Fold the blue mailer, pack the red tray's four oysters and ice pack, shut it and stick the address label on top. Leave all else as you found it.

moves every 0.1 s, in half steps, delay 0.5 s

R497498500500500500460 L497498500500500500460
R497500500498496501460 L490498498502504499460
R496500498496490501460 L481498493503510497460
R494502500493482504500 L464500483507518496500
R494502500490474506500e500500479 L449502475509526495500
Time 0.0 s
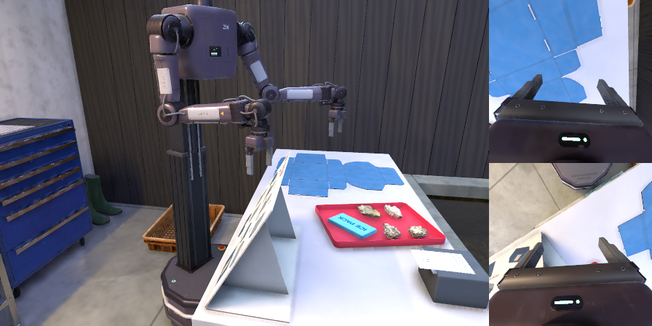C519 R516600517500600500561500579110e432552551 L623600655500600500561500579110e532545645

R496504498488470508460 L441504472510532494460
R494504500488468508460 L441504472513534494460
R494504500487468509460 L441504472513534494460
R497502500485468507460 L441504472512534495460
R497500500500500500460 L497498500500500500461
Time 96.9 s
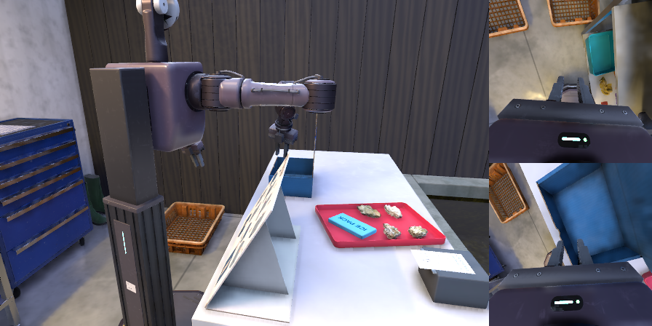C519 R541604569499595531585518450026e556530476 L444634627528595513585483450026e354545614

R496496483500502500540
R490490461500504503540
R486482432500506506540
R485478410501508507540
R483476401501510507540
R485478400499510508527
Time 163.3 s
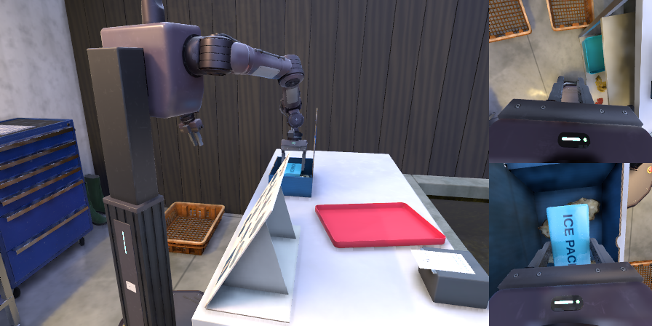C519 R556624576494596473402500522074e541516535 L444605627528595514585483450026e353516614

R499500496
hold
hold
hold
hold
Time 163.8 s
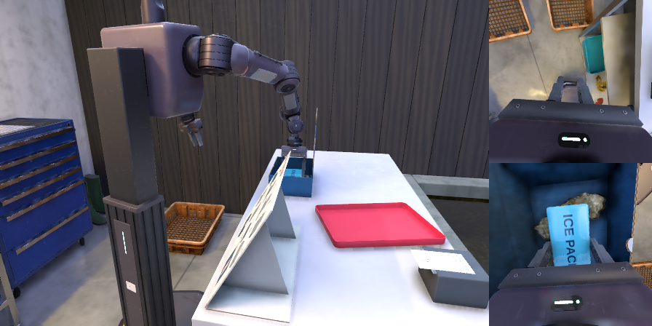C519 R555628576494596473402501522074e538519537 L444605627528595514585482450026e353516614

hold
hold
R499498496
R499498493
hold
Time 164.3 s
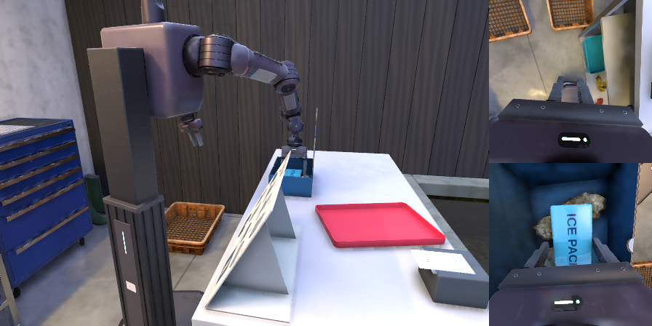C519 R556629576494596473402501522085e538519537 L444605627528595514585482450026e353517614

hold
hold
R497482497 L505498496507494499497
R497462497 L509500492514488498500
R495436497 L508500493520490493500
R492420497500498500460 L504496502525494486500
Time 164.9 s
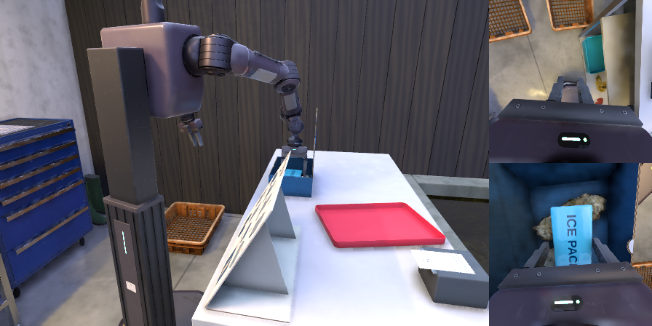C519 R556629575494596473402501522085e539519536 L444605627528595514585482450026e353517614

R489424494502492499460 L498492507527500482500
R486440493503486497460e516458481 L494492511525504481500
R483460493506478495500e514462483 L495494510521502484500
R481474493508472493500e514474483 L495494507515502490500
R479484491508468493460
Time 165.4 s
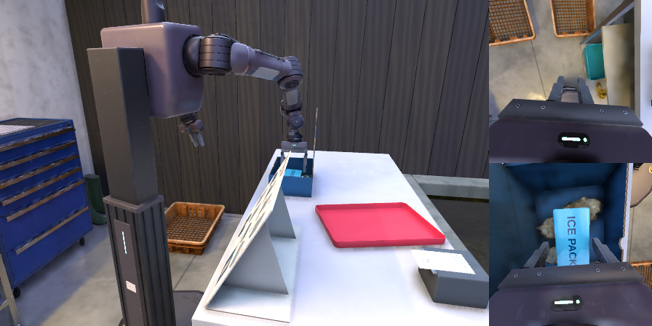C519 R555619576495596473402501522085e544511532 L446605627530592526587485454025e351518612

R479488491508466493467
R481488490508466493500
R479488491508466493500
R478488493508466493500
R478486493509466492500
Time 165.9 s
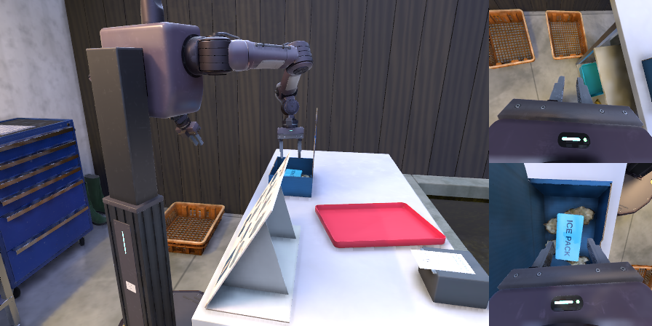C519 R551606574504598478400504503050e549501524 L445604629541581542585483449023e343517607

R478486493509466492500
R478486493508466493500
R479488491508466493500e504484486
R479488491508466493500
R478488493508466493500
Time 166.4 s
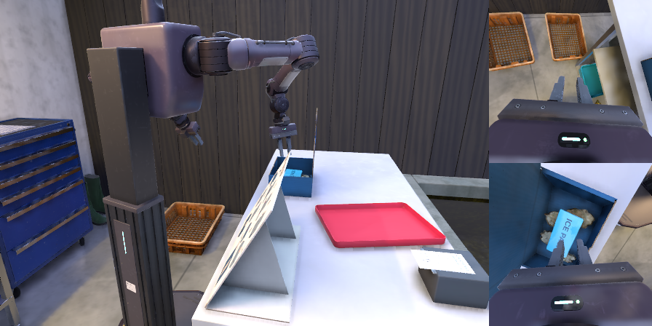C519 R545603573516598489405512471024e552498518 L445604629542581542584483449023e343517607

R479488494508466493500
R482488492506466495500
R485488492506466495500
R488490492503466495500
R489492491503466495500
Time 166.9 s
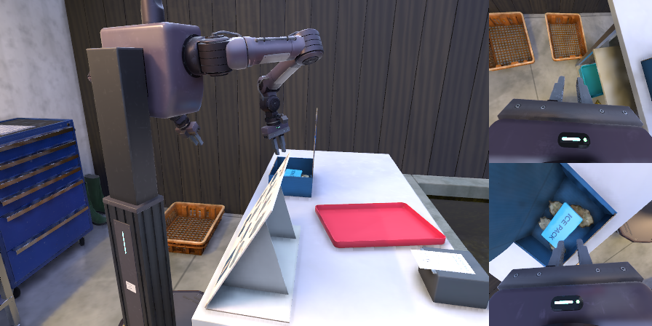C519 R540600571524597503421521443024e554494513 L445604629542581542584483449023e343517607

R491492489502466496500e508510467
R494490490499464496500e507510465
R495492488499464496500
R498494489499464496500
R498494489499464496500
